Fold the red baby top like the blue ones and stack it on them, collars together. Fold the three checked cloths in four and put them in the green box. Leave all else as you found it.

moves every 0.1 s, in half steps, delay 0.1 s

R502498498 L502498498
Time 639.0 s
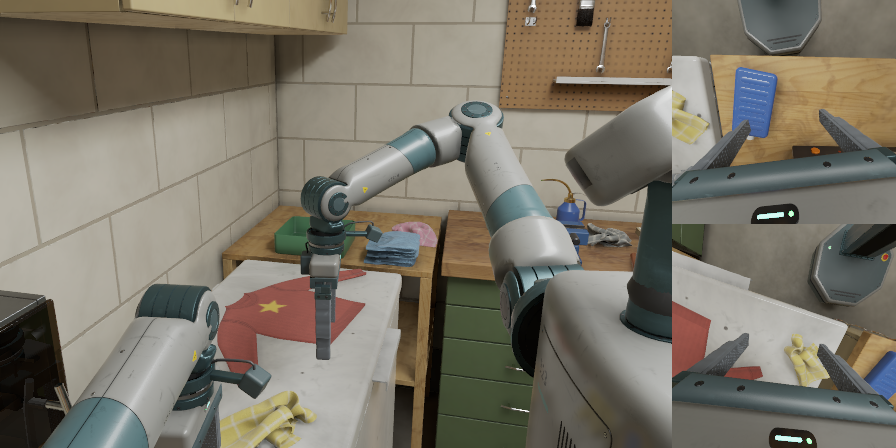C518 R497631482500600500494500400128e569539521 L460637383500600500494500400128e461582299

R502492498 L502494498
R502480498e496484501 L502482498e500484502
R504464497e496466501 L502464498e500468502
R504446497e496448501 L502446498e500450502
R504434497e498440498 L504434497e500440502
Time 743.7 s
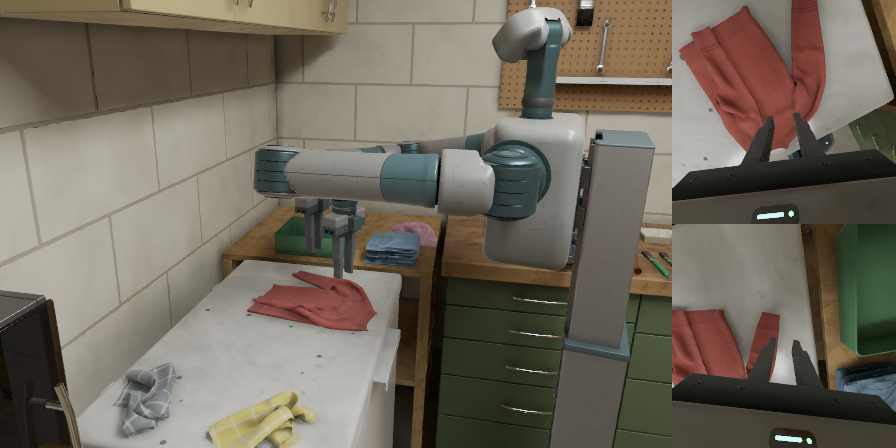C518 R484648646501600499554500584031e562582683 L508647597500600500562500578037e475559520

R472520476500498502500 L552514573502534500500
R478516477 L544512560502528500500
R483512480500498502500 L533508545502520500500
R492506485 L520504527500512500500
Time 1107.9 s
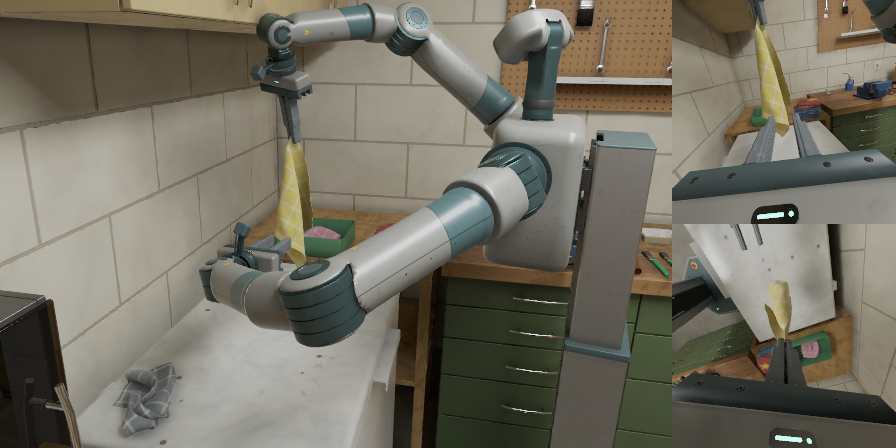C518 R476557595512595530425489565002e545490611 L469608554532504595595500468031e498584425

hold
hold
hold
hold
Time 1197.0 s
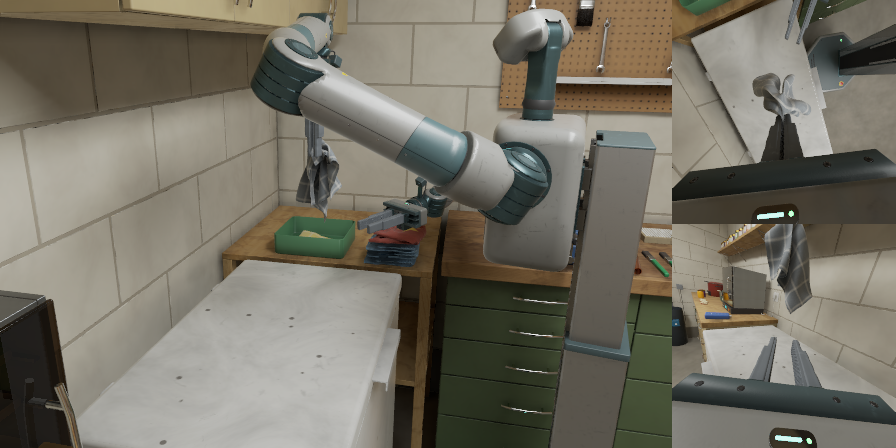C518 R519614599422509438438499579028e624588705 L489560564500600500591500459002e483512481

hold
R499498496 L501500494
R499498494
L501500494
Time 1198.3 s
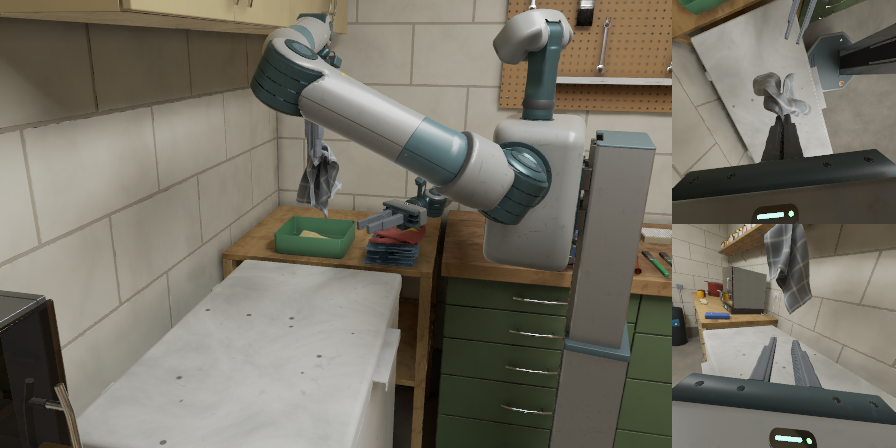C518 R519614599422509438438499579028e624588705 L489560563500600500591500459002e483512481

R497492494497502505500 L506492499500488500500
R493490491495504507500 L511488502500478500500
R490486487493504507500 L513484504500470500500
R487484484493504509500e488538488 L517482503500462502500e513472506
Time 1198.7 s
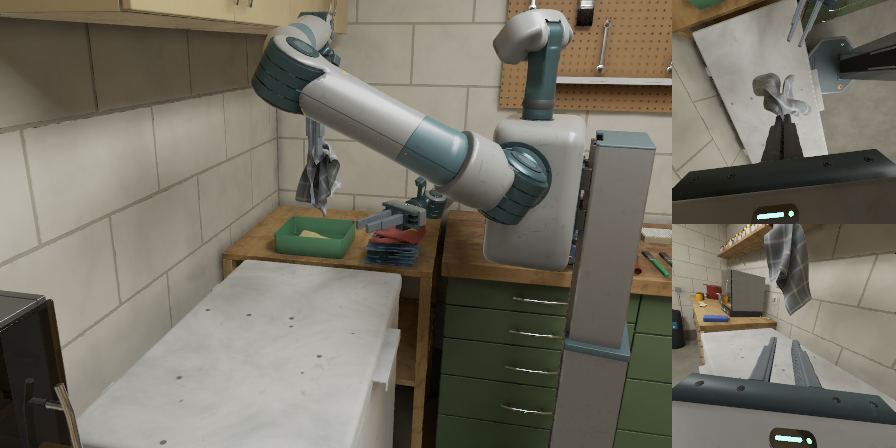C518 R518613598421505439439499579028e623590704 L490559564500600499594500467002e483511481

R485482484492504511500e488542486 L517480505500458502500e517470505
R483480482492506511500e483544484 L519480505500454500500e517470505
R483480482492506513500e481542485 L519478505502454500500
R483478482492506513500 L517480505502454500500
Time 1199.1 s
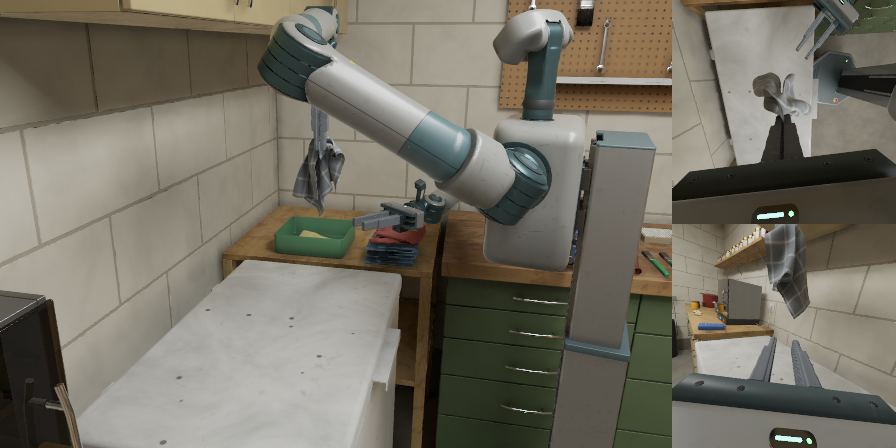C518 R515610596419498441441500581028e621596702 L492556565500600499600500491002e486506482

R483480482490506514500 L517480505502454500500
R483480482490506512500 L517482505500454500500
R483480482490506512500 L517480505500454500500
R483478482492506511500 L517482505500454500500
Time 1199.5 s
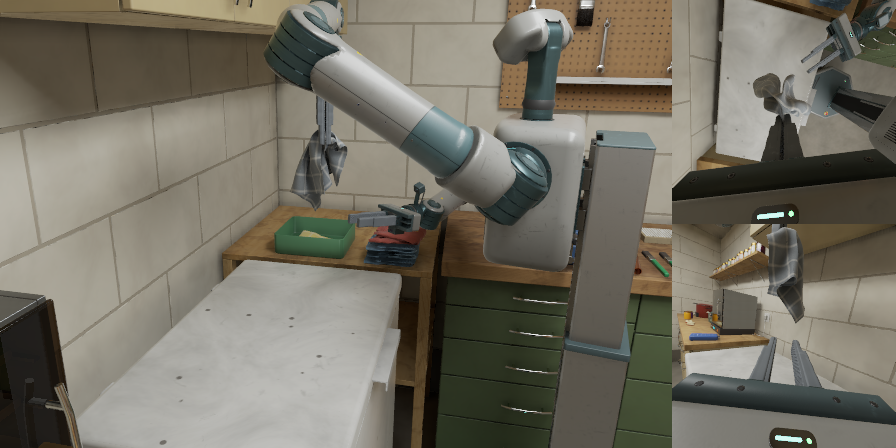C518 R512607593418489444444500583028e618603699 L495553566500600500598500518002e489501483

R481478483492506513500 L515482506500454500500
R481478481492506513500 L515484506500454500500
R481480481492506513500 L515484506500454500500
R481478481492506511500 L515484506500456502500e521472507
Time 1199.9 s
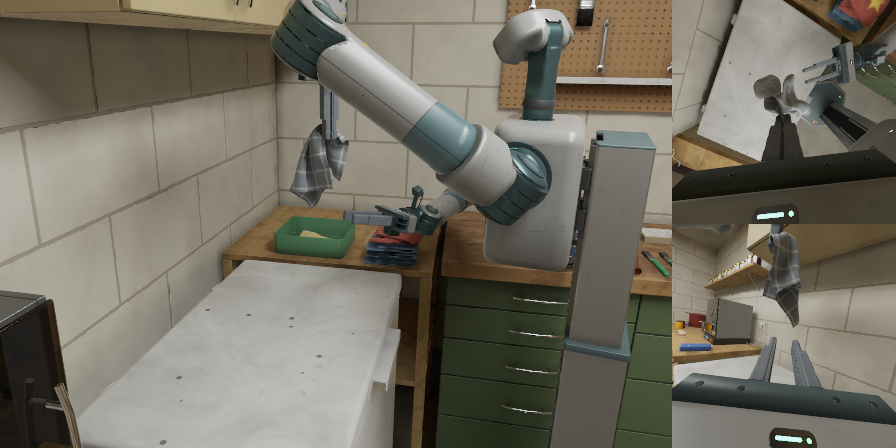C518 R509604591417480448447500585028e614610695 L497550568500600500590500544002e491497484

R483478480492504511500 L517484505500456502500e521472507
R483478480494504511500 L515484506500458500500e521472507
R483478480494506513500 L515486506502458500500
R481478481494506513500 L515486506502458500500
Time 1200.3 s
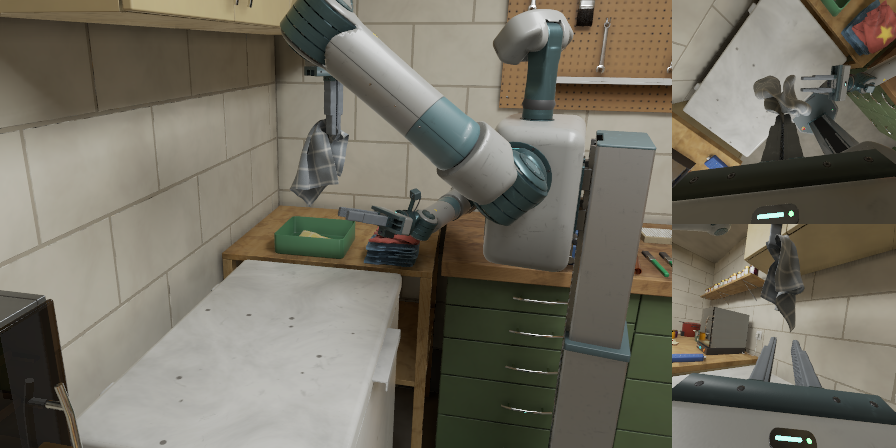C518 R505600588417472451449500586028e609616691 L500548569500600500576500565002e495492485

R481478481492506513500 L515488506500456500500
R481476481492506513500 L515486506500456500500
R481476481494506511500 L513488506500456500500
R481476481494506511500 L513486506500458502500
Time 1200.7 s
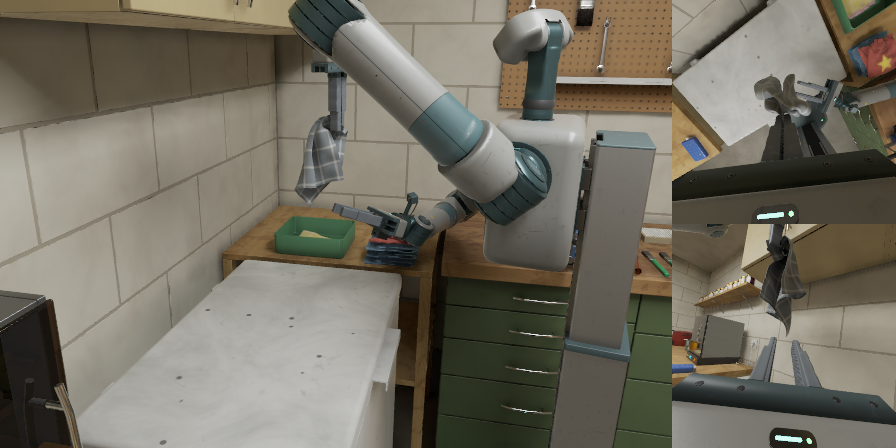C518 R502597585418464455452500588028e605622686 L502546571500600500557500582002e499488486

R480476479494506511500 L513488506500458500500
R481480481494504511500 L513490504500460500500
R483480482494504511500e467520473 L511490504500462500500
R486482486495504509500 L509492503500470500500
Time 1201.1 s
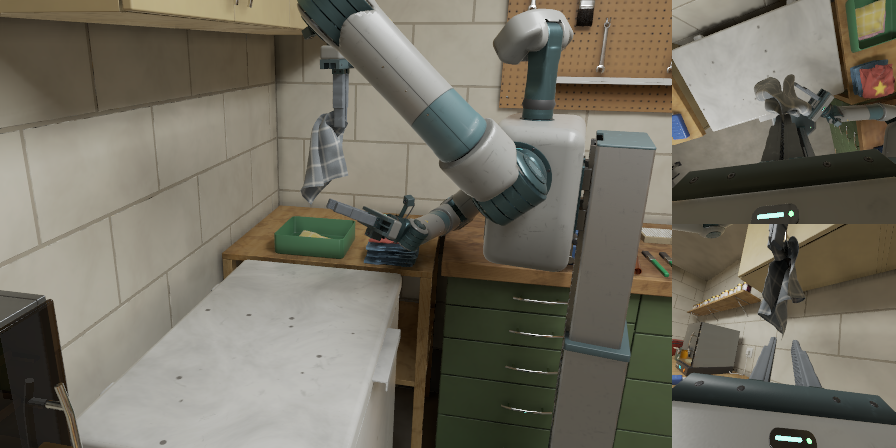C518 R498593582420457459455500589028e599626681 L504544572500600500535500594002e502485487

R490486489497504507500 L509494503500478500500
R495492493499502504500
R499496496 L504496499500494502500
hold
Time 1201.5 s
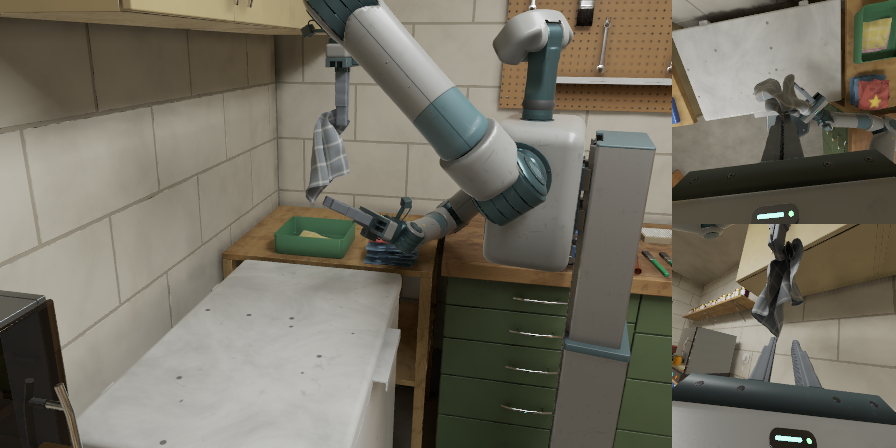C518 R496591580421453461456500590028e596629678 L505544573500600500523500597002e504483488

hold
hold
R502498498
hold
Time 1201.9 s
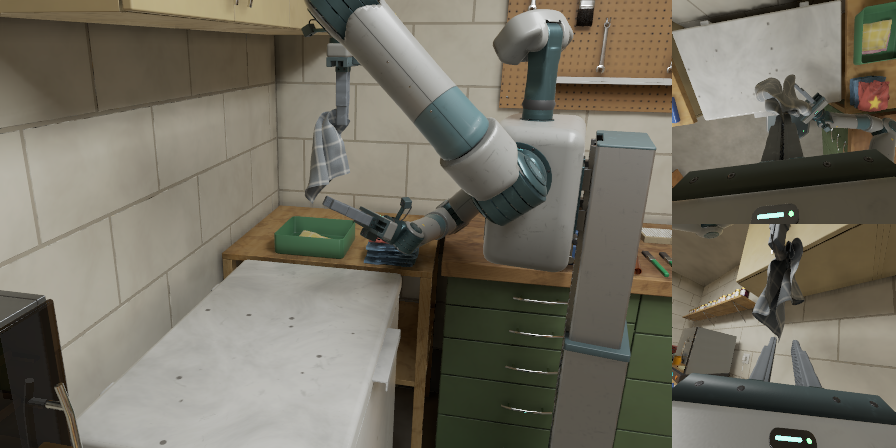C518 R496591580421453461456500590028e595629677 L505543573499600500522501597002e504482488

hold
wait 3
R503498495 L504498497
R503496491 L506498497
R504496487 L510498496
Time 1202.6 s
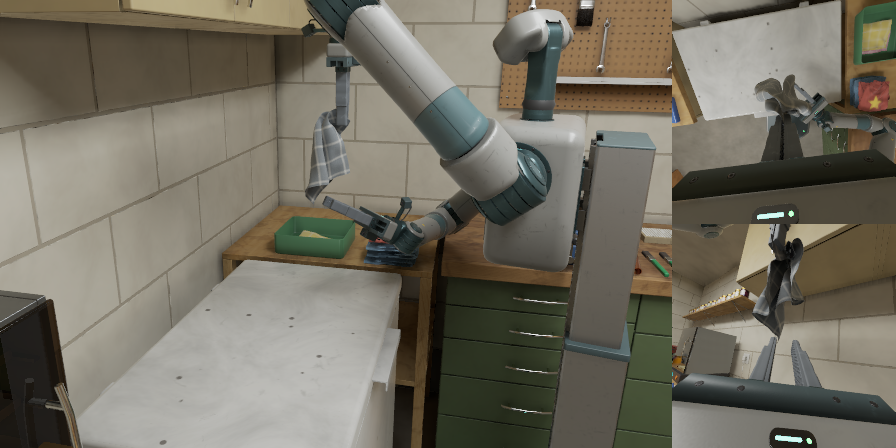C518 R496591580421453461456500590028e595629677 L505543573499600500523501597002e504482488

R505494483 L512498496
R507494479 L514500496
R504492477 L515500496
R503492477 L515498496
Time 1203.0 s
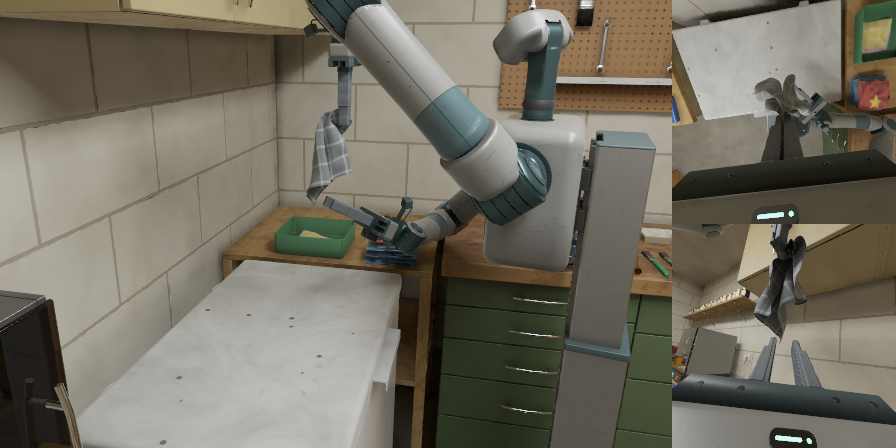C518 R497591578421453461456500590028e594630676 L506543572499600500523501597002e505482488

R501492480 L514498496
R499490480 L514498496
R497490480 L514498496
R495490481 L514498496
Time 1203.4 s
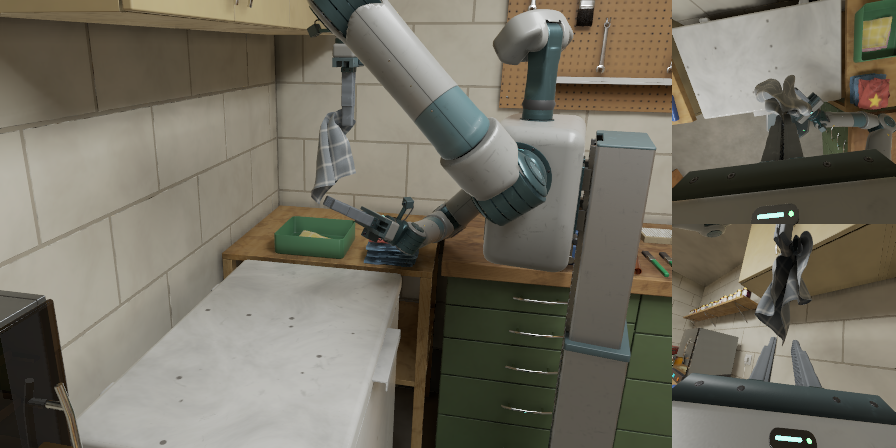C518 R497590575421453461456500590028e592631674 L508544572499600500523501597002e505481487

R493490483 L514498496
R489488483 L514498496
R486488486 L514498496
R484488486 L512498496
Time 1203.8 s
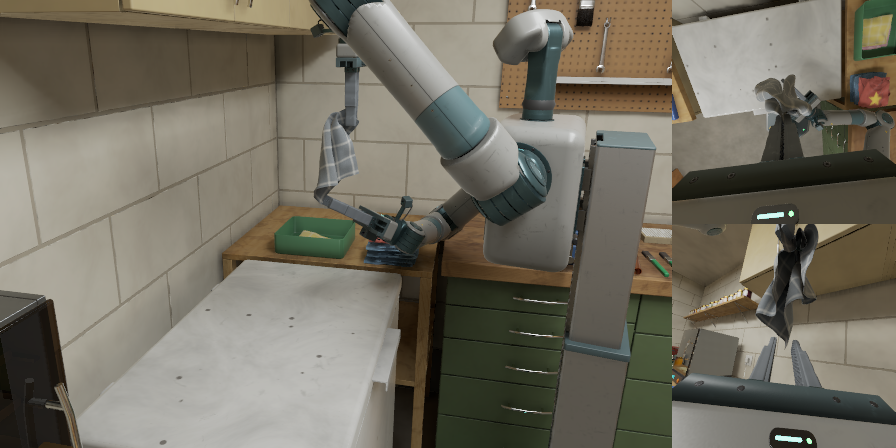C518 R495588572421453461456500590028e589632671 L510544571499600500523501597002e506481487

R486488488 L510498496
R488490490 L508498497
R491492493 L508498497
hold
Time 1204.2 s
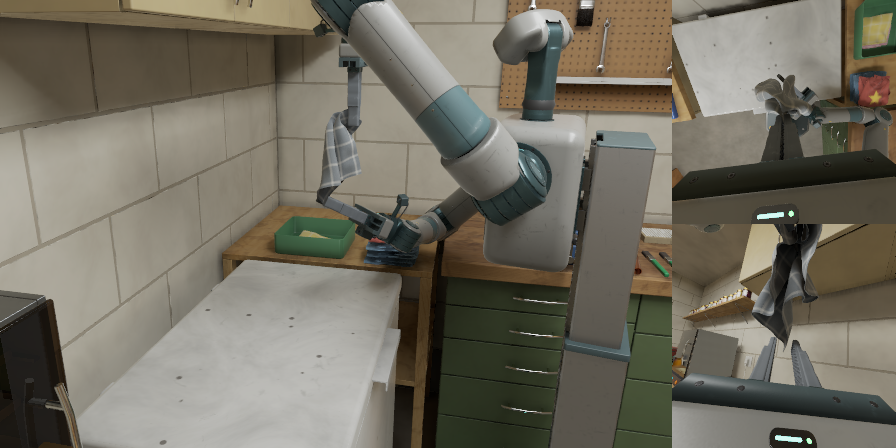C518 R492587570421453461456500590028e585631670 L511543571499600500523501597002e506480487

hold
hold
hold
hold
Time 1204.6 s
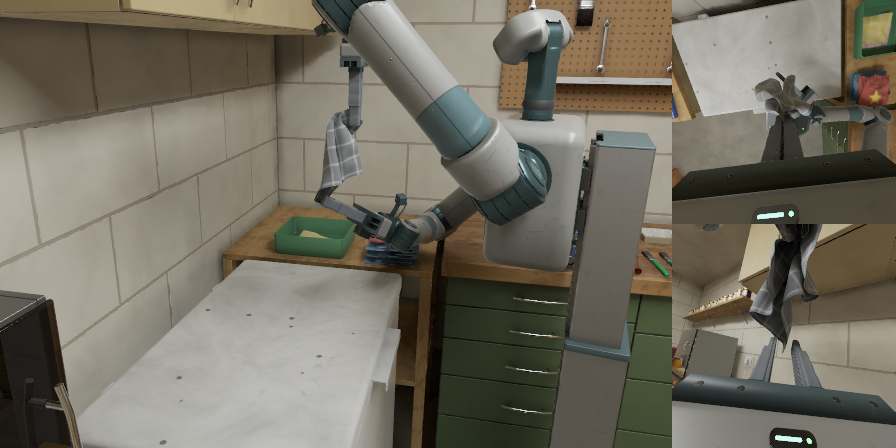C518 R492586570421453461456500590028e584631669 L512543571499600500523501597002e506480487

R502498500
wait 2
R502498500500500500497
hold
R502498500500500500490
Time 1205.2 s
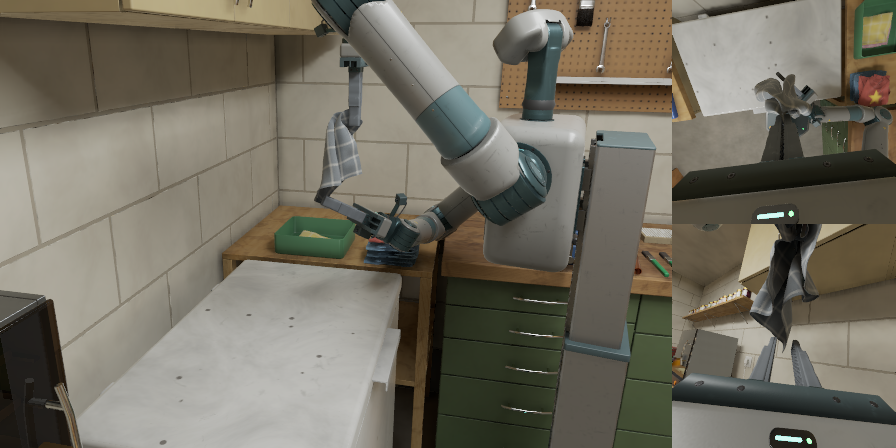C518 R492586570421453461456500590027e584631669 L512543571499600500523501597002e506480487

hold
R502498500500500500491
hold
R502498498500500500494
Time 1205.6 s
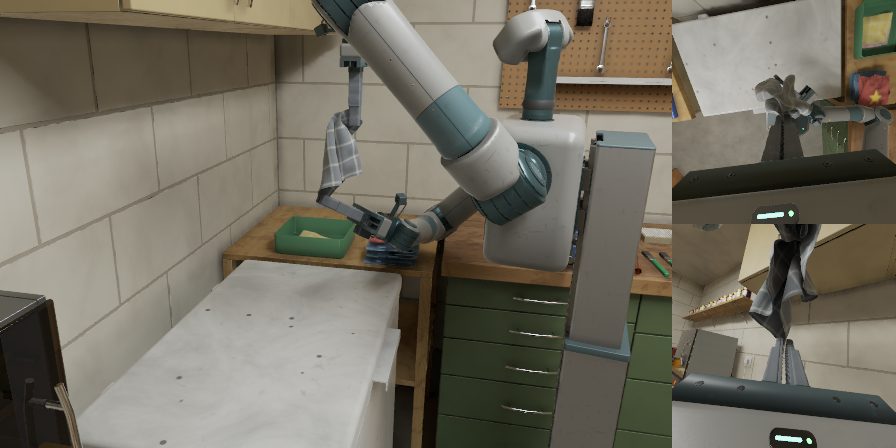C518 R492586570421453461456500590006e584631669 L512543571499600500523501597002e506480487

hold
R504496497
hold
hold
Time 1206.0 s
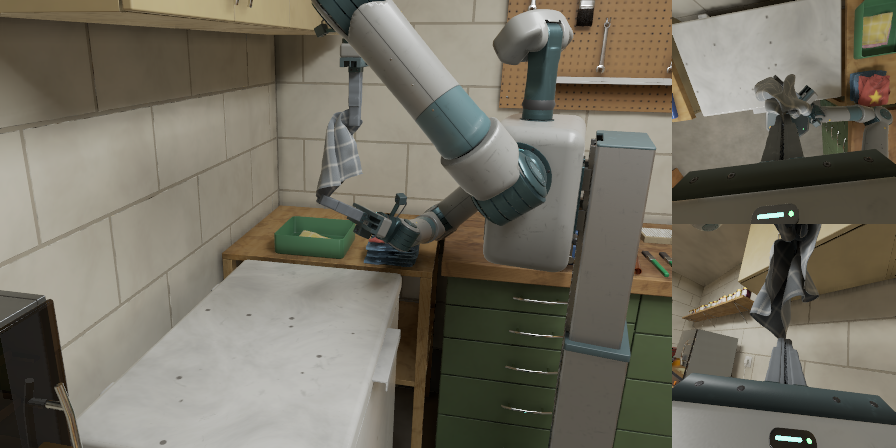C518 R492586570421453461456500590002e584631669 L512543571499600500523501597002e506480487

hold
hold
hold
hold
hold
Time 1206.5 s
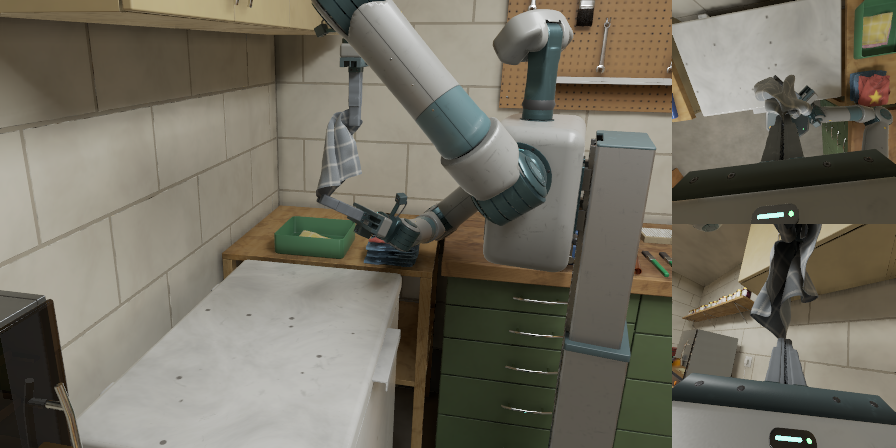C518 R492586570421453461456500590002e584631669 L512543571499600500523501597002e506480487

R504498501502498498500 L499500494502502500500e497502494
R507496505503498495500 L494500489502506500500e494506487
R510496511506496489500 L489502481504512497500e488512478
R512494514510494484500 L486504476506516497500e481520471
